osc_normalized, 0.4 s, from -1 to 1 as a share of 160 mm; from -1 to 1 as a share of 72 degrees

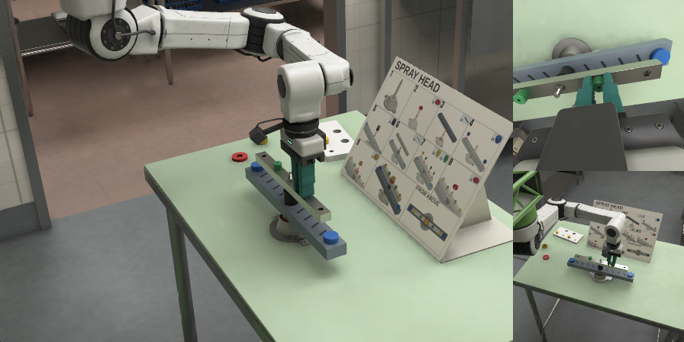R 619 -279 133, 0 0 -100, 0 -100 0, 17. Base. Camera -1 -1540 935, 34 81 -47, 91 -41 -6

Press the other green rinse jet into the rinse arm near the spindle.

[0.002, -0.001, -0.025, 0.002, 0.005, 0.001, 0.35, 0.000, 0.000, 0.000]
